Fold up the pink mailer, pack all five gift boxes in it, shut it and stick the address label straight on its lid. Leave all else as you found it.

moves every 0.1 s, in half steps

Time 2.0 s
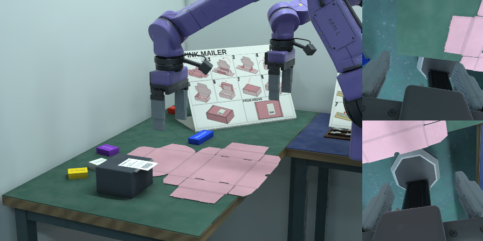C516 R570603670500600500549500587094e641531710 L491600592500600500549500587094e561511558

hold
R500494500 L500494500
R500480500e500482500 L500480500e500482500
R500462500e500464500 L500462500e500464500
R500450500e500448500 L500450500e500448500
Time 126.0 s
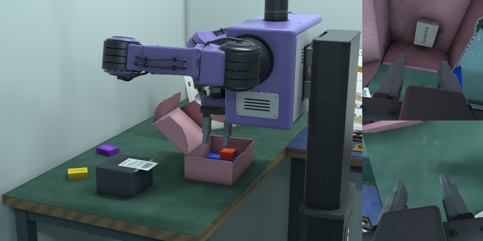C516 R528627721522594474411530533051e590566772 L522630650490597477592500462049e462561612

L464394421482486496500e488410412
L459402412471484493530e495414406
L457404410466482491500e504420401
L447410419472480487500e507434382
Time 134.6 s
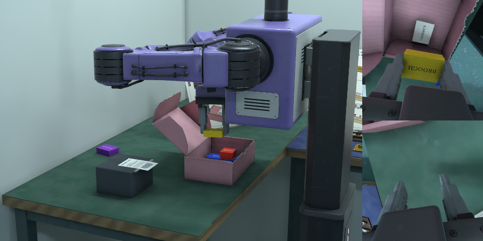C516 R528627721522594475411530533051e590566772 L522625652501600491594496465054e459566602

L538568587519508501500e526570572
L529594569513506501500e526586549
L515616539e524594518
L507622517e520592497
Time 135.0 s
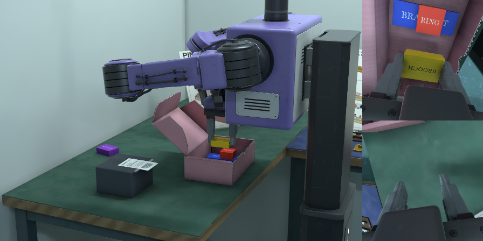C516 R528627721522594474411530533051e590566772 L528638664500600499592499461054e463578612

L501608504e517576487
L500586500e515560486
L498552501
hold
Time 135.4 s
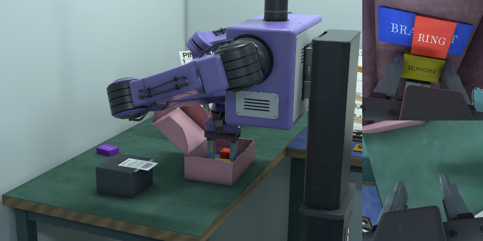C516 R528627721522594475411530533051e590566772 L528653665500600500592500461054e465589610

hold
hold
hold
R458502512501504504531 L500502500500500500510
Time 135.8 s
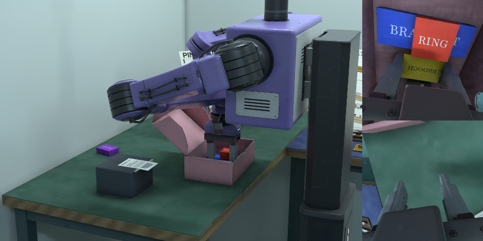C516 R528627721522594474411530533051e590566772 L528654665500600500592500461054e465589610

R415506523504510507500 L500494500
R379508535507514511500 L499458498
R367510538509516512500 L497414497498502501500e485444512
R365508539510516514500 L496380493498502499500e480420510
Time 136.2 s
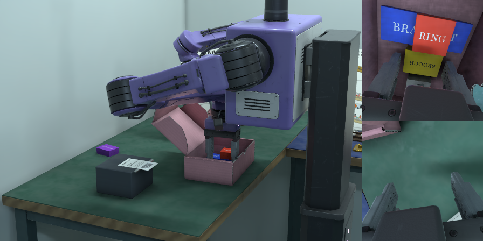C516 R512628725517596476412526539082e579566773 L528649665500600500592500461064e464585611

R366508541510516514500 L495372481495500497500e479412498
R366508541511516516500 L482390451492496494500e475420461
R370508540510514514500 L468416422485492492500e472434427
R387508533510512514500 L461450411478492489500e474458414
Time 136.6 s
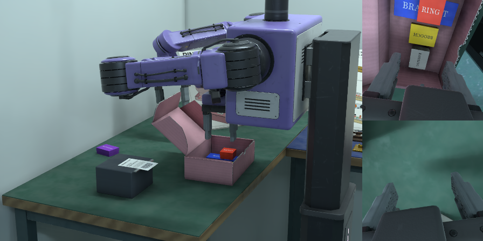C516 R491630732508598480414517548082e564566771 L526630659502600497593496463064e460573606

R405506526507510511500 L464472414472492487500e484472426
R423504523506510509500 L469486425469494486500e492482440
R427504522506510509500 L470490429467494486500e491484438
R412508518507510511500 L454494423471490479500e495494400
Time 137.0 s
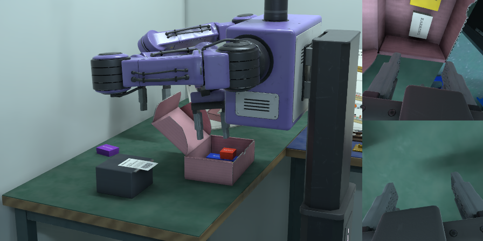C516 R476630736503599483416512553082e555567768 L520627646510598482593484468064e458569594

R395508510508512512500 L435496414478486471500e505504360
R403508487507510511500 L428498424490484470500e516516346
R423506467506508507500 L430502442501484475500
R446504455504506505500 L440502462509484481500
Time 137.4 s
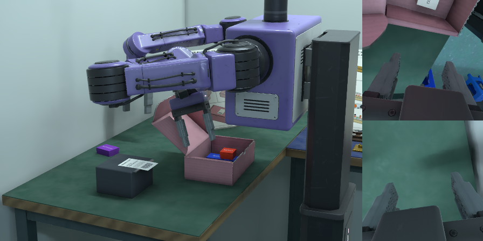C516 R461632736497599487419506558082e544568763 L509626634527593476592468477064e459570572

R455506448504504505500 L443504472514484484500
R452506430504504505500e446506461 L435502474519480486500
R442508410504504505500e439508450 L426504472522478490500
R435510389e431510438 L442504476517482493500
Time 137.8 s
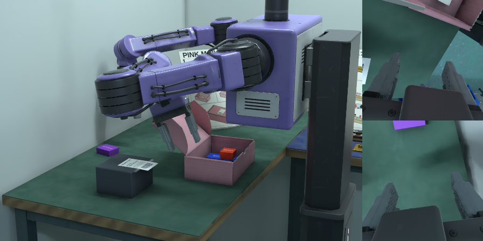C516 R453633725495599489420503560082e535568756 L499626630537592488591462483064e466572553

R435512385503504503500e427506429 L467504484
R446526401501504504500e436512432 L488502495504498499500
R459538426501504504500e454516444
R476534457e474520464
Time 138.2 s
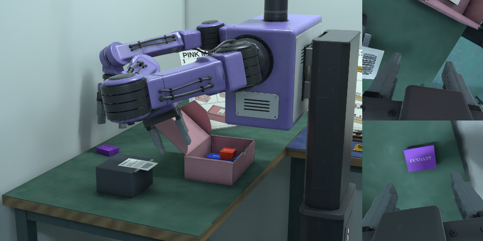C516 R443636709493599490421501562082e524570746 L495627628539592494591461485064e470572548

R487522476e486510481
R495506491e496502495
Re500500500
hold
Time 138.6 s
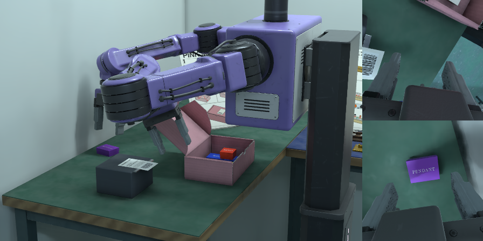C516 R442639706493599490422500562082e522571743 L495627628538592494591461485064e470572548

hold
R496540499500502500500
R492576494
R492594492e491548474
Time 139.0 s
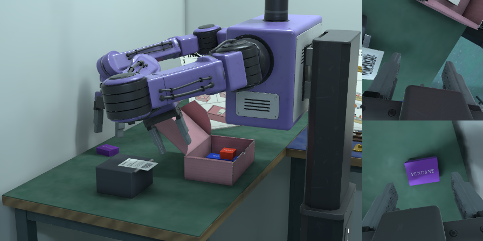C516 R441644706493599490422500563082e522573742 L495627628538592494591461485064e470572548

R492582494501502502500e492542477
R496554495e494528485
Re498518492
hold
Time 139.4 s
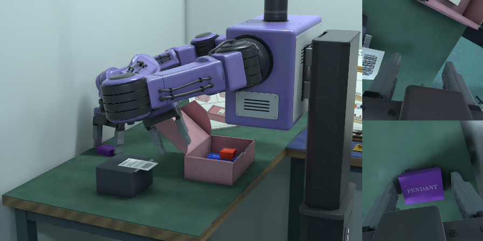C516 R440655705492599490423500563082e521579739 L495627628538592494591461485064e470572548

hold
hold
R500500500500500500471
hold
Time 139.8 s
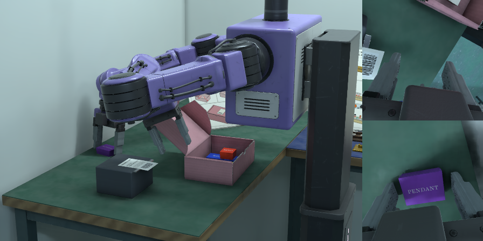C516 R440655705492599490423500563080e521579739 L495627628538592494591461485064e470572548

hold
hold
hold
hold
R501454502
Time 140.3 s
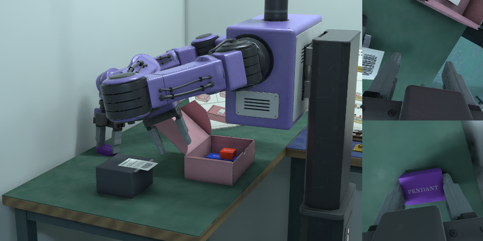C516 R440655705492599490423500563057e521580739 L495627628538592494591461485064e470572548

R504414507
R513398534
R530414564501500498500e534456555
R542446594e549476565
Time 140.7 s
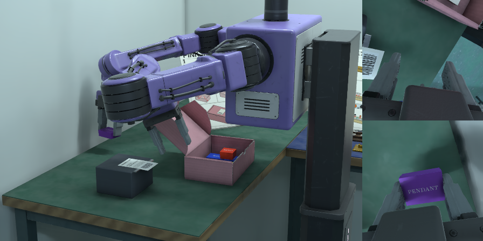C516 R443640710492599491423499563057e523572744 L495627628539592494591461485064e470572548

R548470615e563490570
R553488625e568498568
R554494628
R555496626
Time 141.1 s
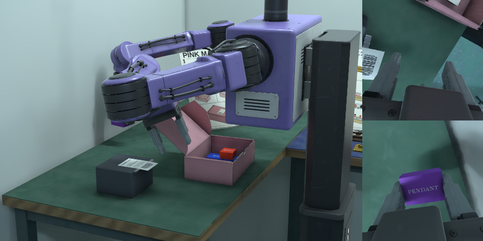C516 R451638730492599491423500563057e534571756 L495627628538592494591461485064e470572548

R555494624
R549496611e563500541
R540498595
R528500563
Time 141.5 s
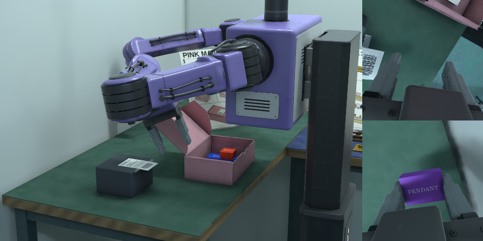C516 R459637748492599491423500563057e545570763 L495627628538592494591461485064e470572548

hold
hold
hold
hold
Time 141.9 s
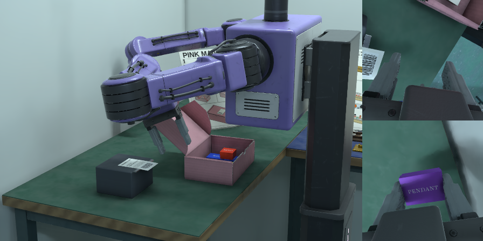C516 R460637750493599491423500563057e547570764 L495627628538592494591461485064e470572548

hold
B497500500
B488500500
B474500500
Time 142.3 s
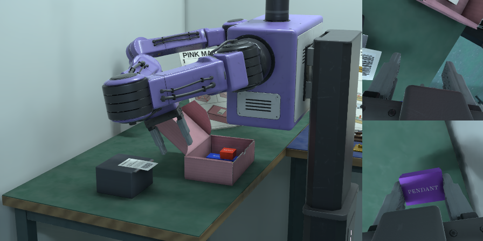C516 R462638750493599491423501563057e548570763 L497627627539592493591461485064e471572547

B460500501
B449500501
B442500501
B438500500
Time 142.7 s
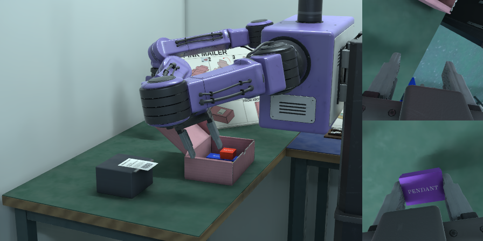C516 R483637740492599491423500563057e566570755 L518627618538592494591461485064e489572539

B436500500
B438500501
B444500501
B453500500
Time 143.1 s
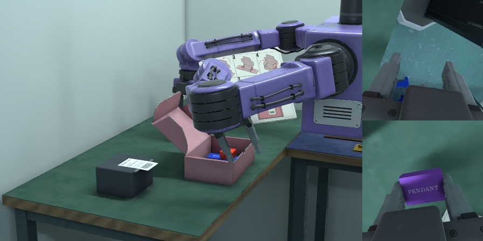C516 R506637730492599491423500563057e589570745 L541627607538592494591461485064e513572528

B464500500
B477500500
hold
hold
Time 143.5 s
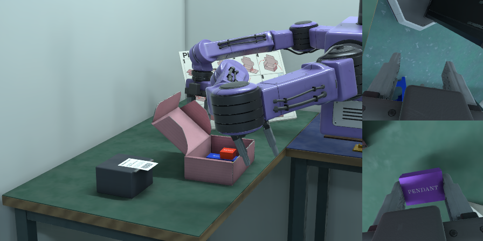C516 R513637726492599491423500563057e599570740 L548627604538592494591461485064e523572524

hold
hold
hold
R504490499
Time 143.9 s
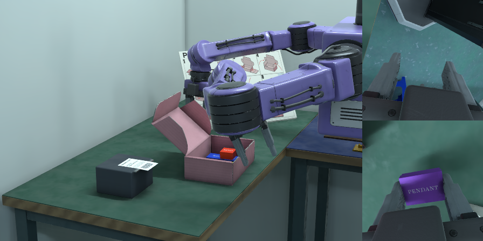C516 R512637727493599491423500563057e599570740 L547627604538592494591461485064e522572524

R502454499
R502414499
R512382491500498500500e517452510
R532380479500496500500e526456514
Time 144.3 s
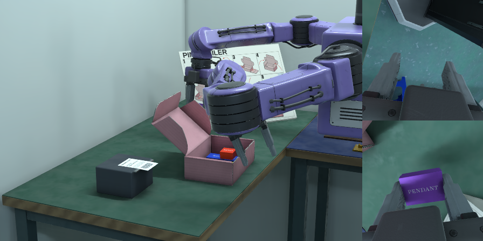C516 R513627727492599491423500563057e600565741 L547627604539592494591461485064e522572524

R562412460500492500500
R591452444499488498500
R610486431499486498500
R618500422499484498500e582500525
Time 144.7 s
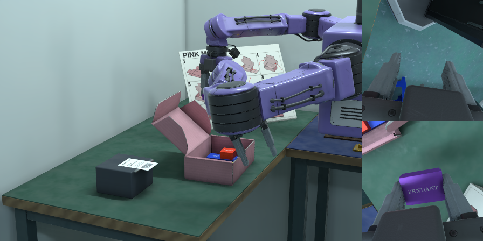C516 R527615717492599491419499558057e610561745 L547627604539592494591461485064e522572524

R613508413498484499500
R598512403498484499500
R557518389499486498500
R512524377499486498500e444504486
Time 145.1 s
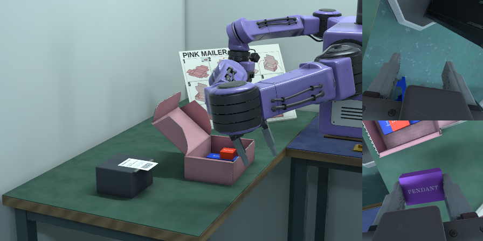C516 R541617701493599490414499551057e619561748 L548627604538592494591461485064e522572524

R475528370499488498500
R455530367498488499500
R450528369498490501500e387508452
R452528368498490501500e387512442
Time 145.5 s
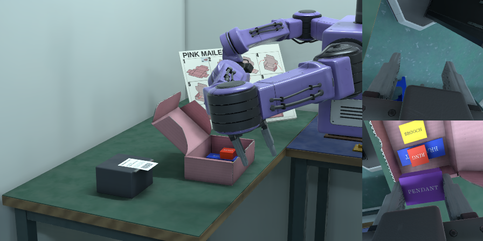C516 R535622683495599490411500546057e602561742 L547627604538592494591461485064e522572524

R452528368499490502500e390512432
R450530371499490502500e395514425
R452548378499490502500e406524420
R458566393e422540426
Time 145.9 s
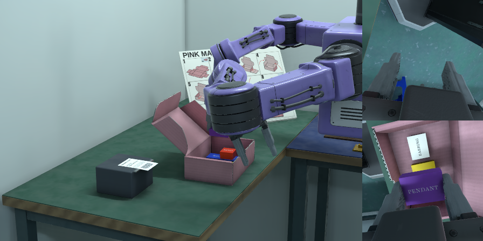C516 R526628660496599489409500541057e585563731 L547627604538592494591461485064e522572524

R472592427e447552444
R485606461499498502500e471562462
R494602487e491558482
R499584498e500546492
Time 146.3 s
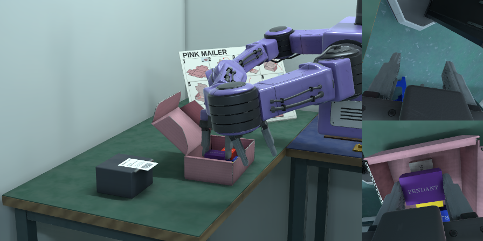C516 R523644652495599489408500539057e578572723 L547627604538592494591461485064e522572524

R501554502e501528496
Re501518498
R500510500500500500500
hold
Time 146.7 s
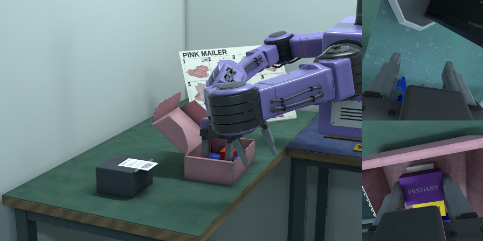C516 R523649653495599489408500539057e578576722 L547627604538592494591461485064e522572524

hold
hold
R501500502500500500510 L491502511502484501460
R501494502 L482504524502470501460
R498456501 L474504532505456503460
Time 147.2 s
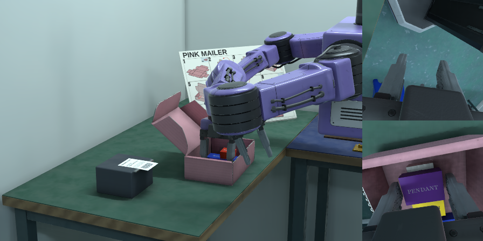C516 R523649653495599489408500539067e578576723 L546627606538592497592462491032e523572523

R496412501502500499500e498450507 L474504534505452503469
R494376508504500499500e498432507 L474504532505450505500
R495362514506500498500e500420506 L475504532505452505500e506496492
R492360525510500497500e503414503 L474502532505452505500e508504490
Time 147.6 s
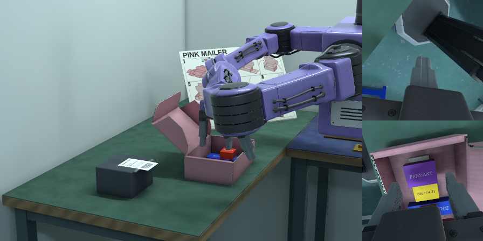C516 R523633654495599490408499539067e578567724 L542628611536593509592463515000e524572522

R487362537514500496507e504414499 L474502532505452503500
R476368548516500498500 L472502533505450503500
R463374556516500498500 L474504532505450503500
R442390561515500500500e497438480 L474502532507450504500
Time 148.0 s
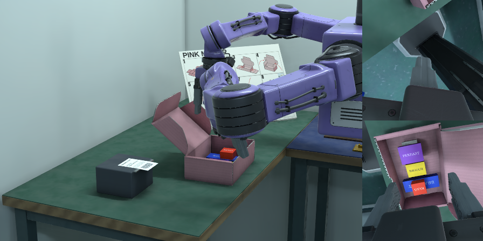C516 R519611661496600498408497539074e579553723 L537628616530593521585464539000e524573521

R421406567511500501500e492460477 L474502532507452504500
R402432568e478482466 L471502531505452505500
R392458569502500499500e468500457 L471504531505452505500
R392502559499500496500e459520447 L471504531505450503500
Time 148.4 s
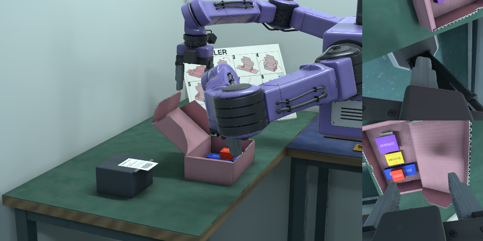C516 R505598671496600502408495539074e576548718 L533629622520593531572465560000e524573521

R401546546498500492500e452544438 L471504531507450504500
R427592530498500492500e459558449 L471504531507452504500
R455618516e473566468 L474506532507452504500
R479624508e489566491 L477512537507452502500
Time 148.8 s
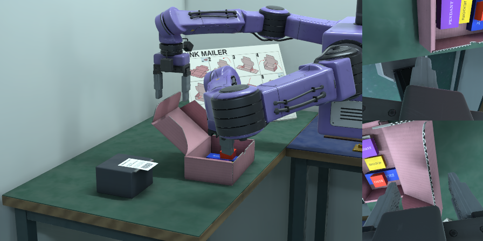C516 R492609677501600500408501539074e569556710 L528630627509592538554464576000e524573522

R493612504 L483520544509454502500
R499578502 L496534547510466499500
L508540544510480497500
L510532528508492498500
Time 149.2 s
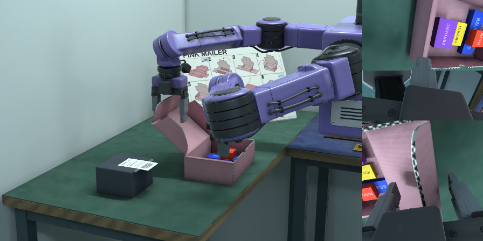C516 R491623678500600500408500539074e568563709 L526634634500590543536460584000e521576527

L508518514
hold
hold
hold
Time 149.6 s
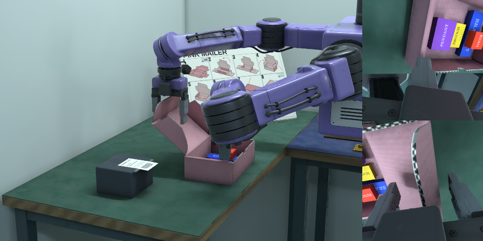C516 R491623678500600501408500539074e568564709 L527637636500589545535458584000e521578528

R509502495498500501503 L500510500
R518502491 L500520500
R524496489 L500526500e504518499
R528486490 L500524500
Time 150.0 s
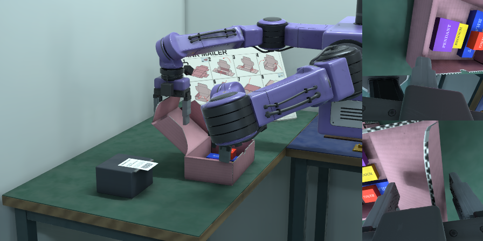C516 R493624677500600500408500539077e569563712 L527639636500589545535458584000e521579528

R534470487 L500516500
R545456482e516476527 L499514498500500500500
R558450476
R571448470
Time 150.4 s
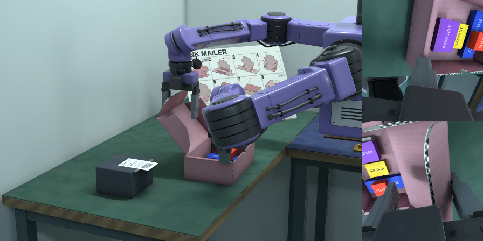C516 R499617674499600500408499539077e572559716 L527639636500589546535457583000e522580528

R584454465
R591462463e533466537
R595474462e532476535
R595486462
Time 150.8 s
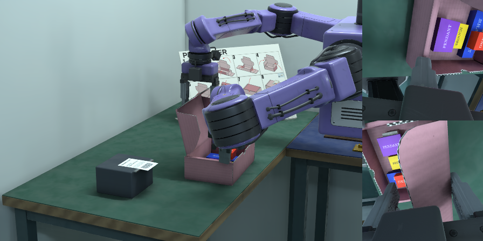C516 R514611668499600500408499539077e578554723 L527639636500589546535457583000e522580527

R593502462
R589514463
R586528464e517502518
R578538466e512512515
